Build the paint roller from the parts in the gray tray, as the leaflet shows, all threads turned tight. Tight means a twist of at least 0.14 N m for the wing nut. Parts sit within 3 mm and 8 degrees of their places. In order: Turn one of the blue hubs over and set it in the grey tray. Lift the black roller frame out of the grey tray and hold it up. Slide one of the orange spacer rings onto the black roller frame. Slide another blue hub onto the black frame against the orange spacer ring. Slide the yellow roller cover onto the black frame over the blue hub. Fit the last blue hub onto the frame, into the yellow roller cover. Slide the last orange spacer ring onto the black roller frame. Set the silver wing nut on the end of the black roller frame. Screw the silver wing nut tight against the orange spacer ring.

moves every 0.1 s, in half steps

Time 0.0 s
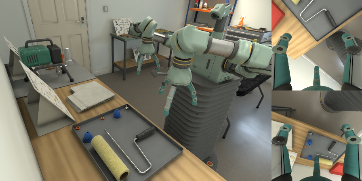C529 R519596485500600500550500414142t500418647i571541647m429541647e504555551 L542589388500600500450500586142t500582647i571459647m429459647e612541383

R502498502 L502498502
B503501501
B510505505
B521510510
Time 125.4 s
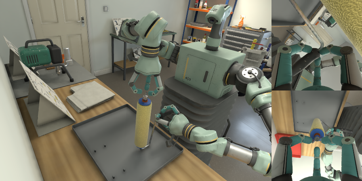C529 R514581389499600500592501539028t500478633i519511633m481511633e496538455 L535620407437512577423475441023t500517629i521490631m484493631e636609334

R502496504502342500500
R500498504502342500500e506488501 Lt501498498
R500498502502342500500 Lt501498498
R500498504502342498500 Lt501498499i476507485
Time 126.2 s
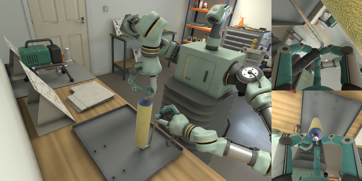C529 R514581389499600501462499593028t500478633i519511633m481511633e498533456 L535620407437512577423475441023t500517628i521490632m484493630e636609334

R500496504500340500500 Lt501498499
R500498504500340500500 Lt501498499
R500498504502340500500e504496498 Lt501498499
R502498504502342498500 Lt501498499
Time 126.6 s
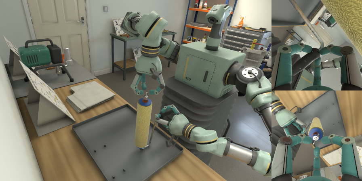C529 R514581389499600500403499524028t500478633i519511633m481511633e499531457 L535620407437512577423475441023t500517628i521490632m484493630e636609334

R500498504502342500500 Lt501498499
R502498502502350498500 Lt501498499
R500496502500388500500 Lt501498499i476507484
R502498502500432500500 Lt501498499
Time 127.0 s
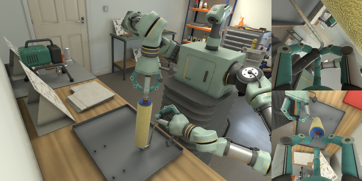C529 R514581389499600500414499449028t500478633i519511633m481511633e500530457 L535620407437512577423475441023t500517628i521490631m484493630e636609334

R500498504500470500500 Lt501498499
Lt501498499
Lt501498499
Lt501498499
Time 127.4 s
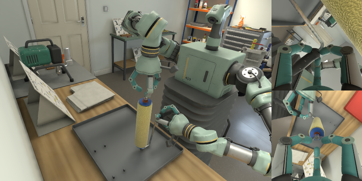C529 R514581389499600500421499438028t500478633i519511633m481511633e500530457 L535620407437512577423475441023t500517628i521490631m484493630e636609334

Lt501498499
Lt501498499
R502500504500498500500 Lt501498499m518502488
R502510502500488500500
R504522500498478500500
R504526500498478498500
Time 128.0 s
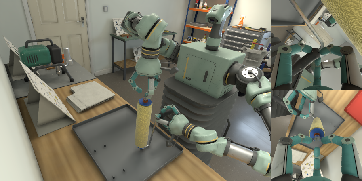C529 R514583388499600500425499433028t500478633i518511632m481511633e499530457 L535620407437512577423475441023t500517628i521490631m484493630e636609334

R504526500t500504500i497497500m504497500
R502524502t500505500
R502526504i499498503m505497500
R502524504t500504500i501498505m505497500 Lt501498499
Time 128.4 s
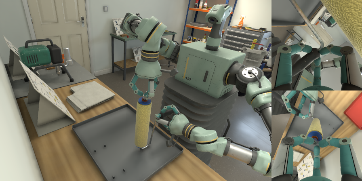C529 R514585388500600499428499430015t500483633i509508626m486508633e498532457 L535621407438512577423475442023t500517628i521490631m484493630e636609335

R502520504502500500500t500504500i503499506m505497499 Lt501498499
Rt500504500i504499508m505497500 Lt501498499
R501516506502506500500t500505500m501500500 Lt501498499
R501516506502544498500t500505500 Lt501498499
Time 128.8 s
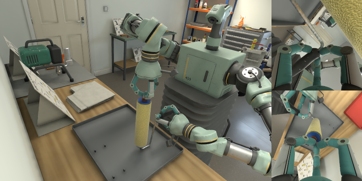C529 R514585388499600499428498431007t500488633i506506624m487506633e498532457 L535621407438512577423475442023t500517628i521490631m484493631e636609335

R501516506502586498500t500505500i504500508 Lt501498499
R502516504502622498500t500505500 Lt501498499
R502516504500640498500t500505500i504500508m501500500e491524491 Lt501498499
R502516504500648498500t500502499i508503508e489528491 Lt501498499
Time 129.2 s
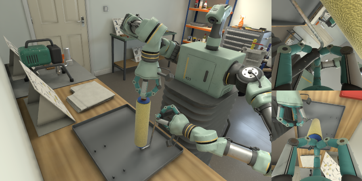C529 R514585388499600499401499483005t500493634i506505624m486510633e498533457 L535621407438512577423475442023t500517628i522490631m484493631e636609334

R502516504500650498500t500502498i505501507m504497498 Lt501498499
R502516504500652498500t500504496i503500506m507494496 Lt501498499
R502516504500652498500t500505496i500499505m508493495 Lt501498499i476506485
R504516504500652498500t500505496 Lt501498499m518504488
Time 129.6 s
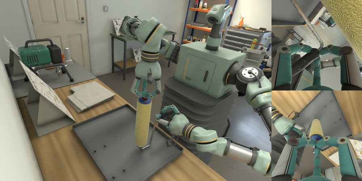C529 R514585388499600499418499557004t500493633i509503624m488509632e497535456 L535621407438512577423475442023t500515628i522489631m484491631e636609335

R505516506500652498500i499501505m507494495 Lt500495497i478511486m516509487
R505516506500652498500t500501499i503504508m501497499
R507516507498652498500i502505508e487532493
R505516506498652498500t500502499i500505508m501498499e487534491 Lt500497498m516506488
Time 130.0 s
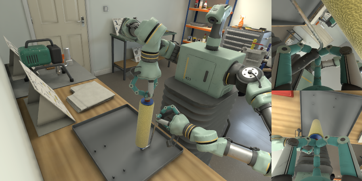C529 R514586388499600499483501599003t500493632i510501623m489506631e496537456 L535621407438512577423475441021t500514627i522489632m484495630e636609335

R505516506500652498500t500504497i498504506m504497497e487536491
R504514504500652498500t500505496m505497496
R502514504500652498500i498502506
R502514502500652500500
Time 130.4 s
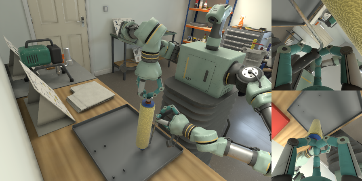C529 R514586388500600499558501582003t500493632i509501623m489506631e495540455 L535621407437512577423475441022t500515627i522489632m484496630e636609335

R500514502500652500500
R500512502500652500500i499503506
R500512502500652500500
R498512502500652500500e493538487
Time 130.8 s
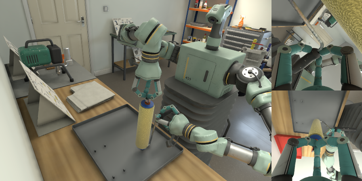C529 R515586388500600500599500517003t500493632i509501623m489508631e494543454 L534620406437512577423475441022t500517627i521490632m484498630e636609335

R498512502500652500500m505494496 Li479510486m517501489
R498512502500652500500i498504506
R498512502500652500500
R496512500500652500500
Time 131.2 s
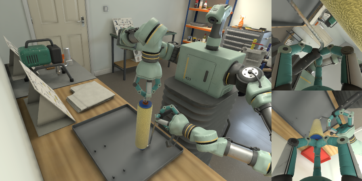C529 R515586389500600500582500443003t500494632i509501623m490508631e493547453 L534620406437512576424474441022t500518628i521491632m483498630e636609334

R496512500500652500500t500503498i499502505m503495498
R496512500500654500500t500501499i499501501m501498499 Lt500493496i480510486m518499489
R496512500500646500500t500499500i500501500m499501500
R496512502500610500500t500498500i501502501m497502501
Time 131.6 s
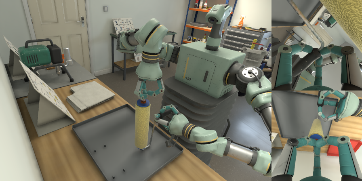C529 R515586388500600500519500402004t500492632i510500621m491507630e493551451 L534620406437512577423475441022t500518628i521492631m483499630e636609334

R496508502500566500500t500497500i502503502m496503501
R496500502t500496500i503504503m494504502 Lt500492496i481509488m518498490
R496490502t500486500i512510509m487507503
R496474502t500488500i516513512m486507503
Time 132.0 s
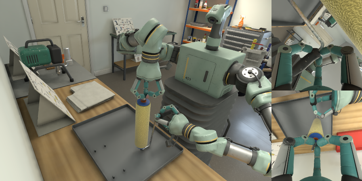C529 R515586388500600500499500400021t500482633i516503623m483512631e493552451 L534620406437512577423475441022t500517628i521491631m484498630e636609334

R498462502500494500500i518515513m489504503
R500466502500456500500t500498500i515515511m499499501
R500476502500410500500i510513506m504497500 Li480511486
R502486504500374500500i497503500
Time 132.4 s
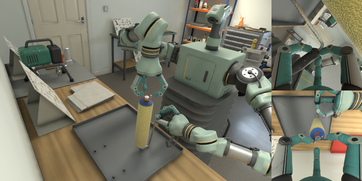C529 R514582388500600500516500401040t500478632i533519636m478513633e494547451 L535621407437512577423475441021t500516628i522491632m484496630e636609334

R501494506500354500500i490495498 Lm517501489
R501496506500348500500i488492497
R500498504500344500500i491493498
R500498502500342500500
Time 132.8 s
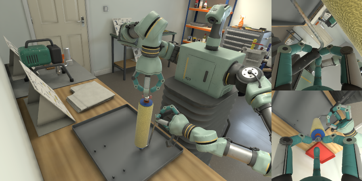C529 R514581388500600500586500449029t500478633i521512633m481511632e495543453 L535621407437512577423475441021t500516628i522491632m484497630e636609334

R500498502500342502500
R502498504500342502500
R502496504500344502500 Li479511485
R502496504500344500500e506486503
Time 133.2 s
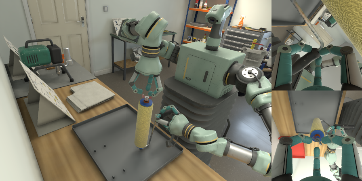C529 R514581388499600500596501529028t500478633i519511633m481511632e496538455 L535621407437512577423475441021t500516628i522491632m484497630e636609334

R500498504502342500500
R500498504502342500500
R500498504500342500500
R502498504500342500500
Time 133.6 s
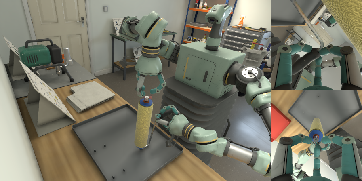C529 R514581388500600500544500590028t500478633i519511633m481511632e497536455 L535621407437512577423475441021t500516628i522491632m484497630e636609335

R502498504500342500500
R502498504500342500500
R502498504500344500500
R500498504500344500500
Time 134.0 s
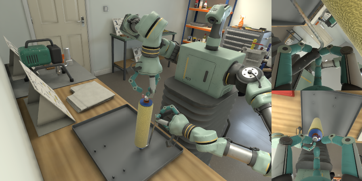C529 R514581388500600500464500593028t500478633i519511633m481511632e498533456 L535621407437512577423475441021t500516628i522491632m484497630e636609335

R500496504500344500500e504496498
R500498504500342500500
R500498504500342500500
R500498502500342500500
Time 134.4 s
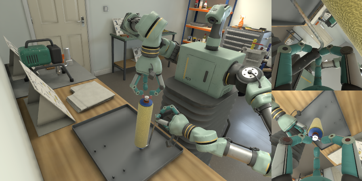C529 R514581388500600500407500537028t500478633i519511633m481511632e499532457 L535621407437512577423475441021t500516628i522491632m484497630e636609334

R502496504500342500500
R502496504500342500500
R502498504500350500500
R502498504500388500500 Lt500494496m517500490
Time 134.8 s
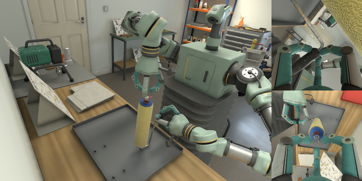C529 R514581388500600500409500458028t500478633i519511633m481511632e500530457 L535621407437512577423475441021t500516628i522491632m484497630e636609334

hold
R500498502500470502500
hold
hold
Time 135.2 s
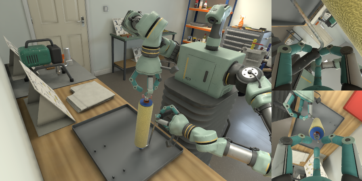C529 R514581388499600500419499441028t500478633i519511633m481511632e500530457 L535621407437512577423475441021t500516628i522491632m484497630e636609334

R502498504500500500500
hold
hold
R506502503500524502500
R508508499502544504500
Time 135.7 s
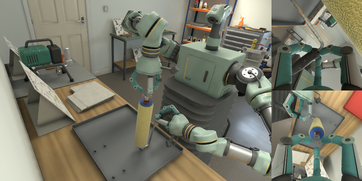C529 R514582388499600500417499445028t500478633i519511633m481511632e500530457 L535621407437512577423475441021t500516628i522491632m484497630e636609334

R510520499501546506500
R506532499502536504500t500503500i496498500m503498500
R504534502t500504500i496497500m504498500
R500530504t500504500i496497500m504498500 Lm517499490
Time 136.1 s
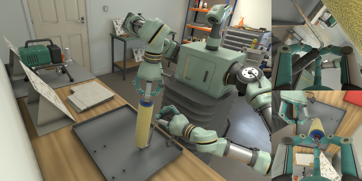C529 R515586387497600501408498461022t500481633i516509633m484510632e500531455 L535621407437512577423475441021t500516628i522491632m484497630e636609334

Rt500504500i495497500m504498500
Rt500504500i495498500m504497500
Rt500504500i499500500m504497500
R502500502498508500500t500499500i499499499m501500500
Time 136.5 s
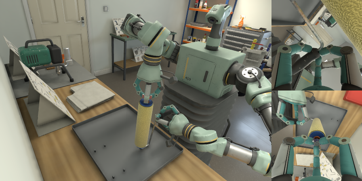C529 R515588388497600501408498462015t500485633i514509633m487507633e499533455 L535620407437512577423475441021t500516628i522490632m484496630e636609334

R502500502498544500500t500501498i496497497m503499498
R500500502496586502500t500503497i493495495m505498496e495516494
R500500504496622502500t500505497i491495495m507497495
R500498504496640502500t500503499i494497497m504498498
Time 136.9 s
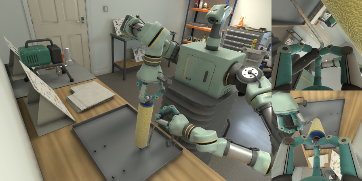C529 R515588387497600501400497494013t500484632i513507632m488506631e499534455 L535621407437512577423475441021t500516628i522491632m484496630e636609334

R502498504496648502500t500503499m503499498
R500498504494650501500
R500498502494650501500t500503498
R500498504494650501500
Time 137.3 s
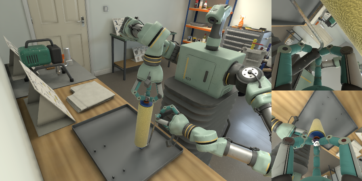C529 R515588388497600501431497572014t500484632i513508632m488507632e498536455 L535620407437512577423475441021t500516628i522490632m484496630e636609334

R500498502496650502500e495520492
R500498504496650502500
R500498502496650502500
R502498502494650501500t500504498i494495496m504498497 Lm517499491
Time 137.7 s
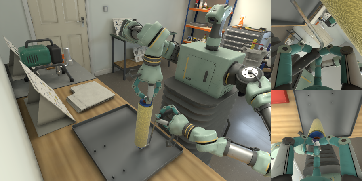C529 R515588388497600501502499600014t500484632i513508632m488507632e497538454 L535620407438512577423475441021t500516628i522491632m484496630e636609334

R502496502494652501500i493495496m505497497
R502496504494652501500i493495495
R500496504496652500500t500504497e495524492
R500496504496650502500
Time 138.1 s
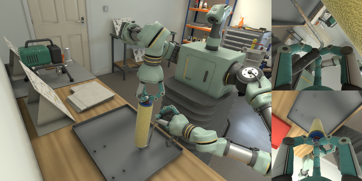C529 R515588388497600501573502569013t500485632i513508632m488507632e496541453 L534621407437512577423475441021t500516628i522491632m484496630e636609334

R500496504496650502500
R502496502494650501500
R502496502494650501500
R502496504494650501500e495530488
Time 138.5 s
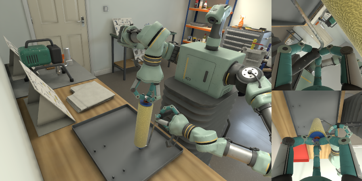C529 R515588387497600501600503497013t500484632i513508632m488506632e495544452 L534621407438512577423475441021t500516628i522491632m484496630e636609334

R500498504496650502500
R500498504496650502500
R500498504494650501500
R502496504494650501500t500503498i494496496m504498497
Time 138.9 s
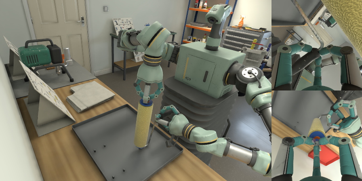C529 R515588388497600501569503427013t500484632i513508632m488506632e494548451 L535621407438512577423475441021t500516628i522491632m485496630e636609334

R502496504494650501500t500501499i498499499m501499499 Lt500494495
R502496504496644500500t500499500i501500500m499500500
R502498502496608500500t500498500i502501500m498501500
R502498502t500497500i502502500m497502500 Lm516499491
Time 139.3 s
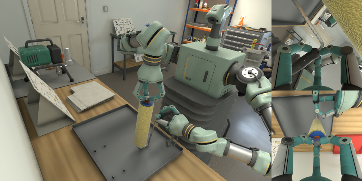C529 R515588388497600501511501401016t500483632i515508633m487507632e494552449 L535621407438512577423475441021t500516627i523491632m485496630e636609335

R502490502t500496500i503502500m496503500
R502480504t500495500i503503499m495503500 Lt500494496
R502466504t500495500i503502499
R502456504500494500500m497502501 Li478511484
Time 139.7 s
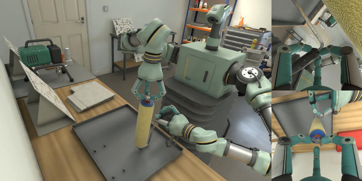C529 R515586387497600501499501400027t500477632i519511632m482510632e495551449 L534621407437512577423475441021t500516627i523491632m485496630e636609335

R502462504502454500500t500500501
R502474504502410500500t500502501i500500501
R502488504504372500500
R500494504504354498500
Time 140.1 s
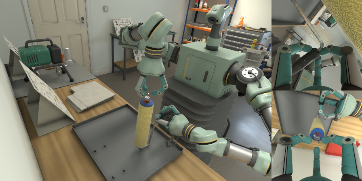C529 R516582387497600501542502409028t500478633i519511633m481511633e496545450 L535621407437512577423475441021t500516627i522490632m485496630e636609335

R500496504504346498500
R500498504504344498500
R502498504504344498500
R502498504504344498500
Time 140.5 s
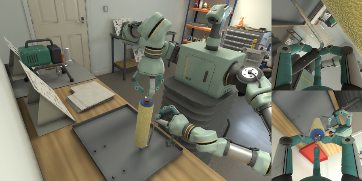C529 R515582387497600501591503459028t500478633i519511633m481511633e497540452 L534621407437512577423475441021t500516627i522490632m485496630e636609335

R502498504504342498500
R502496504504342498500
R500498504504342500500
R500496504504342500500e508486501
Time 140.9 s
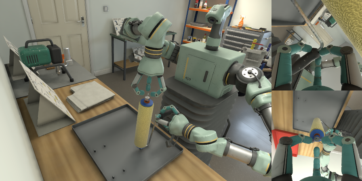C529 R516581387497600501588502548028t500478633i519511633m481511633e498537454 L534621407437512577423475441021t500516627i522490632m485496630e636609335

R502498504504344498500
R502498504506344499500
R502498504506344499500
R500496504504342498500
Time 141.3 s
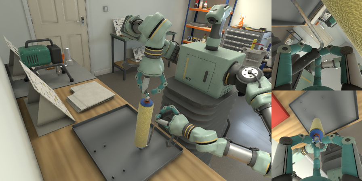C529 R516582388497600501535500594028t500478633i519511633m481511633e499534454 L534621407437512577423475441021t500516627i522490632m485496630e636609335

R500498504504342498500
R500496504504342498500
R502498504504342498500
R502498504504342498500
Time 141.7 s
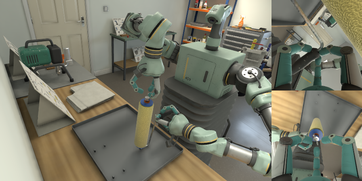C529 R515582388497600501445498584028t500478633i519511633m481511633e500532455 L535621407437512577423475441021t500516627i522490632m485496630e636609334

R502498504504342498500
R500496502504342498500e504498496
R502498504504344498500 Lm516499492
R502498504504344498500
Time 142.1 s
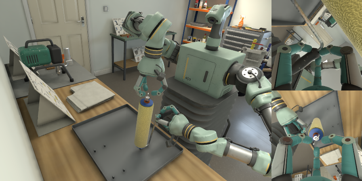C529 R516581387497600501401497517028t500478633i519511633m481511633e501530455 L535621407437512577423475441021t500516627i522490632m485496630e636609334

R502498504504344498500
R500496504504350498500
R500496504504388500500
R500498504502432500500
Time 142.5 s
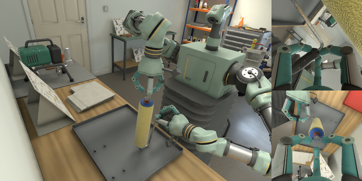C529 R515581388497600501412498452028t500478633i519511633m481511633e502529456 L534621407437512577423475441021t500516627i522490632m485496630e636609335

hold
Li478511484
hold
hold
hold
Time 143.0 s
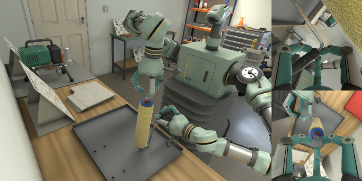C529 R515582388497600501420498441028t500478633i519511633m481511633e502529456 L534621407437512577423475441021t500516627i522490632m485496630e636609335

R504504502502478500500
R506512501504460502500
R506522501504460502500
R504530502t500504500i496497500m504498500
